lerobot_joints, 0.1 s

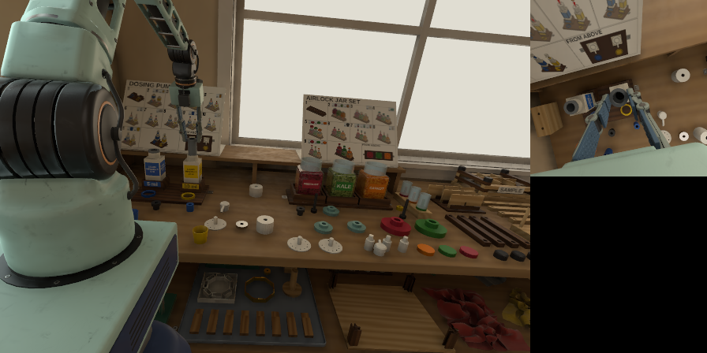R joints -12 37 -16 82 13 45 -7, 675 14 1083, 29 -1 -96, 1 -100 1, 37. Torso joints 444. Base. Camera -255 -218 1289, 94 -4 -35, -2 -100 8
{"j1.pos": -12.3, "j2.pos": 37.2, "j3.pos": -16.1, "j4.pos": 82.3, "j5.pos": 12.7, "j6.pos": 45.4, "j7.pos": -7.5, "grip.pos": 27, "t1.pos": 443.6, "forward.pos": 0.0, "left.pos": 0.0, "turn_left.pos": 0.0}

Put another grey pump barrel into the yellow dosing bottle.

{"j1.pos": -12.0, "j2.pos": 38.9, "j3.pos": -15.4, "j4.pos": 84.0, "j5.pos": 13.3, "j6.pos": 41.9, "j7.pos": -7.9, "grip.pos": 0, "t1.pos": 443.6, "forward.pos": -0.1, "left.pos": -0.2, "turn_left.pos": 0.0}
